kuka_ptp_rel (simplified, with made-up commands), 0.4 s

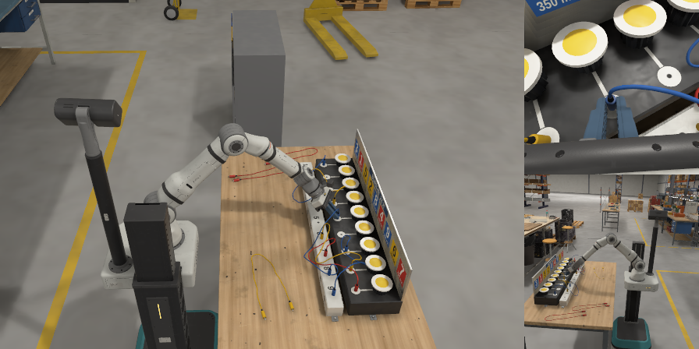R joints 76 42 92 -74 26 101, 145 -714 97, -27 -64 -72, -92 39 0, 12. Torso joints 550. Base. Camera -1344 -327 1480, 79 -4 -62, -4 -100 1

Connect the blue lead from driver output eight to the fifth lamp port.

PTP_REL {A1 0.02, A2 -0.09, A3 0.16, A4 -0.17, A5 -0.07, A6 0.19}
GRIP(31.6)
